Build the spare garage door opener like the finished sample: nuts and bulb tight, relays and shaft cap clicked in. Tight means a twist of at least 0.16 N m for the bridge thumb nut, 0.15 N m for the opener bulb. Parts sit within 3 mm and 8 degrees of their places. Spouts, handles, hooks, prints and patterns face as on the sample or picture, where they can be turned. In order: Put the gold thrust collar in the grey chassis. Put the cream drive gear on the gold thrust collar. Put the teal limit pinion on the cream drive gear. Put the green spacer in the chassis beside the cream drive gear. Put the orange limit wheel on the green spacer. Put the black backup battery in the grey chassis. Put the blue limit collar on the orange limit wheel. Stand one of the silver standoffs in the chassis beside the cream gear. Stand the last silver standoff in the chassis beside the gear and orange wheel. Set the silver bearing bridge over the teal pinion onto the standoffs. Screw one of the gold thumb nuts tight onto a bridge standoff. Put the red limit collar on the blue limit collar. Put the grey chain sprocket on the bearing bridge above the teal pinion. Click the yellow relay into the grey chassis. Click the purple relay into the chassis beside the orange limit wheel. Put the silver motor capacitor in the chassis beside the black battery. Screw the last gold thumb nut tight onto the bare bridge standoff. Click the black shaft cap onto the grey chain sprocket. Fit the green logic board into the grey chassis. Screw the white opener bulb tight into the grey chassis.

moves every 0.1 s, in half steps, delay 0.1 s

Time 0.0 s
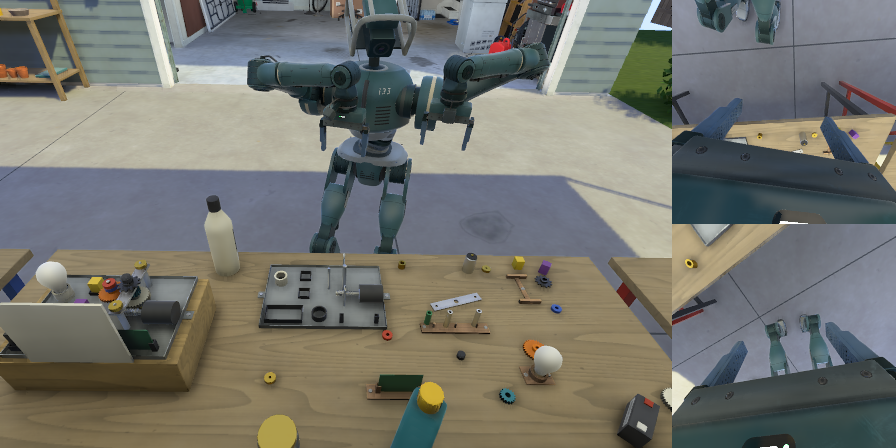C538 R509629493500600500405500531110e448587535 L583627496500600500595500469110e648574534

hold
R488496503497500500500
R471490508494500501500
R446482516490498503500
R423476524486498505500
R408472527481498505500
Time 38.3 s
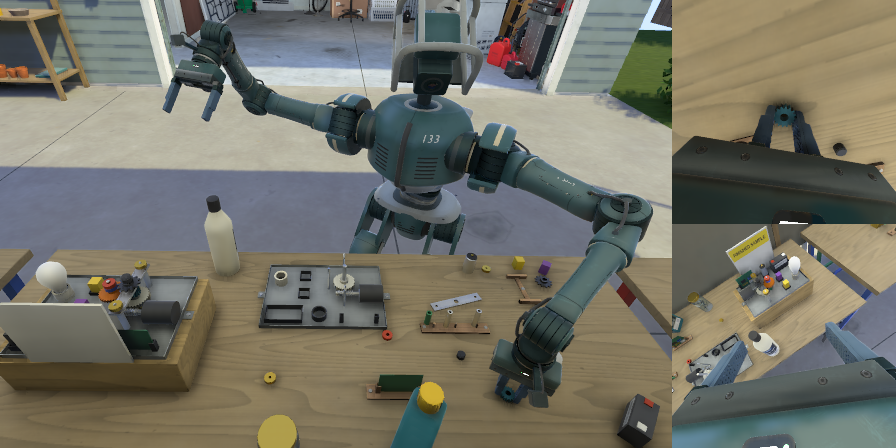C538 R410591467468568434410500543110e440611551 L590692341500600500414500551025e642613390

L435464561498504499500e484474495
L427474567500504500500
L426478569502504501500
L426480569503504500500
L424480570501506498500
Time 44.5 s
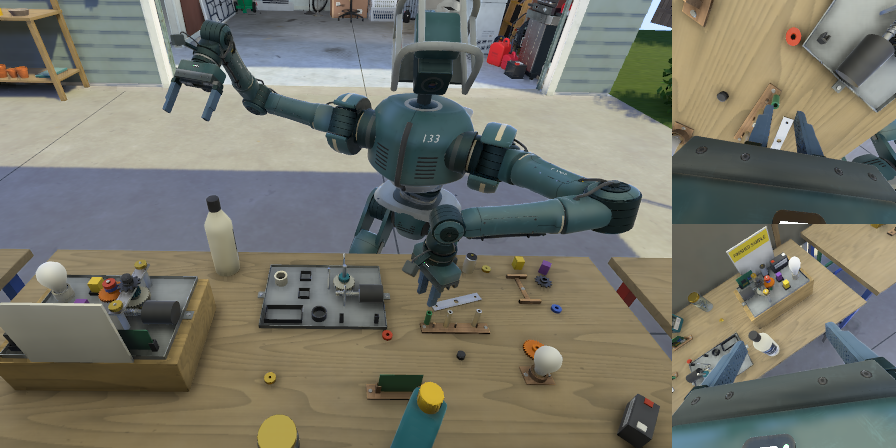C538 R410591467468568434410500543110e440611551 L555672388499600500464500593030e630603386

L505500497
hold
hold
L500514500
L498528499
L498540499
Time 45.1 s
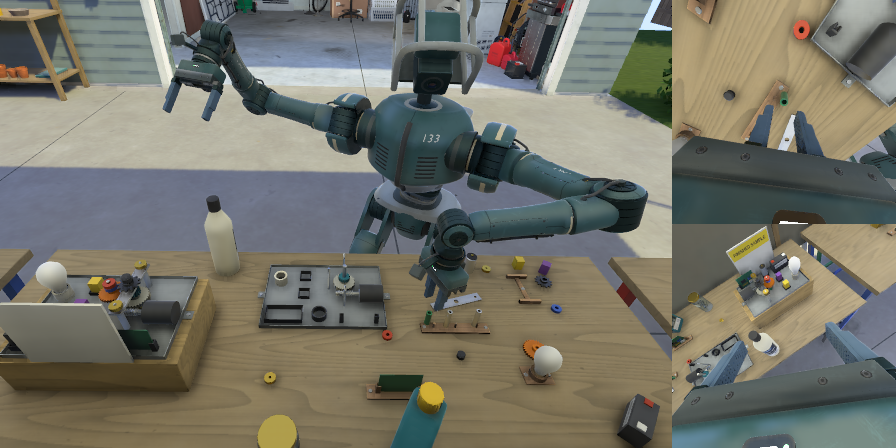C538 R410591467468568434410500543110e440611551 L558673386499600500466500594030e632603387

L498544499
L500540500498500499500
L499532502
L499524502
L500522500
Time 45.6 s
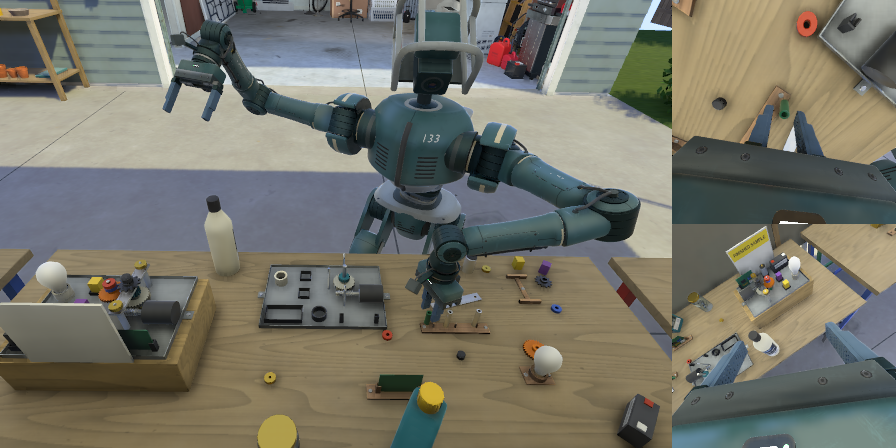C538 R410591467468568434410500543110e440611551 L557683386500600500467500594030e630608386

hold
L500504500
hold
L500500500501500498479
hold
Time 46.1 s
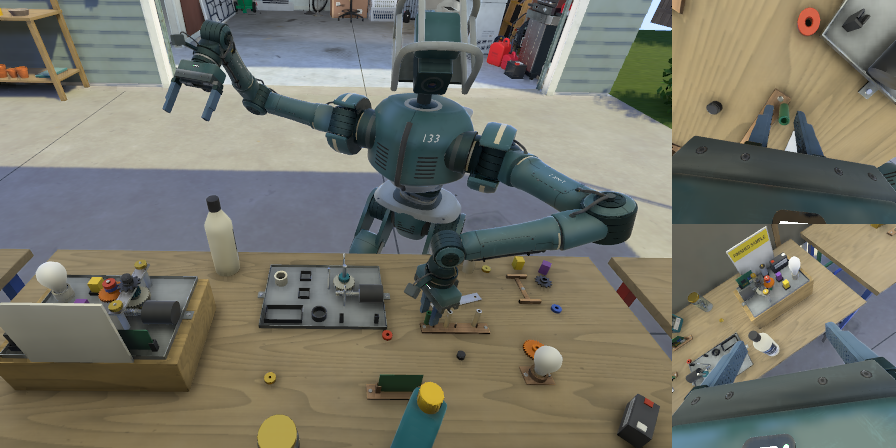C538 R410591467468568434410500543110e440611551 L557686386500600500467500594030e630609385

hold
hold
hold
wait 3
L500482500
L495460503
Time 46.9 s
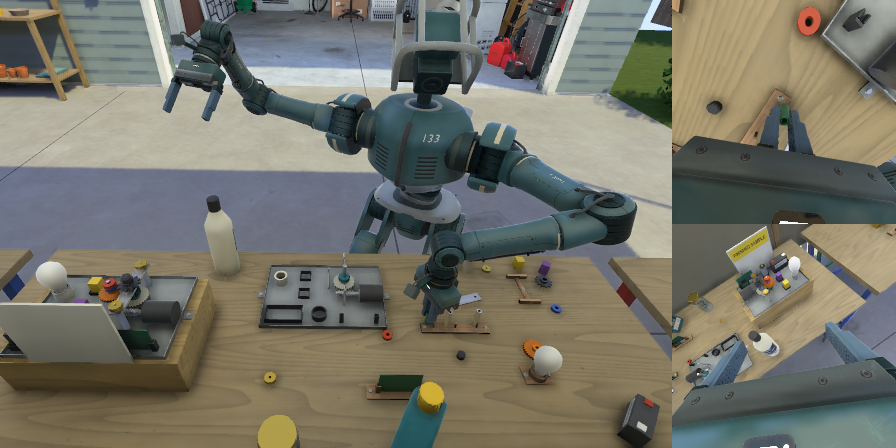C538 R410591467468568434410500543110e440611551 L557686386501600500467500594013e629609385

L475442513500504500500
L449438526500510500500e454464494
L426452536500514500500e426468490
L411468542500514500500e408476491
L406476546500514500500e398480497
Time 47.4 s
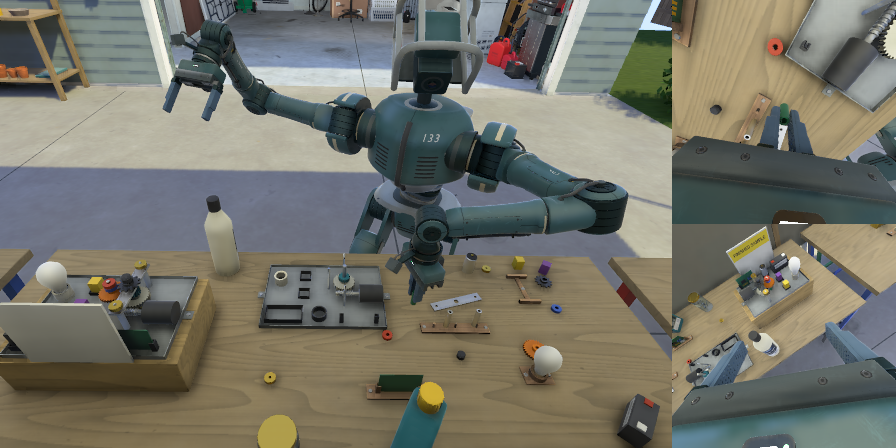C538 R410591467468568434410500543110e440611551 L545672392500600500473500596013e621602384

L403478546500516500500
L405478547500516500500
L405478547502516501500
L404478544500516503500
L406478546499516502500
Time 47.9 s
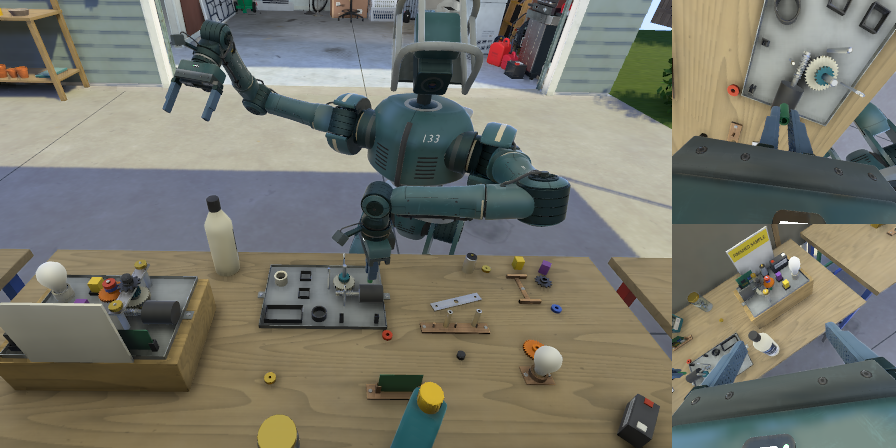C538 R410591467468568434410500543110e440611551 L519666404501600500487500599013e594599386

L410478544499516502500
L415480540500514500500
L434486532502510501500
L454490523500508503500
L477494510
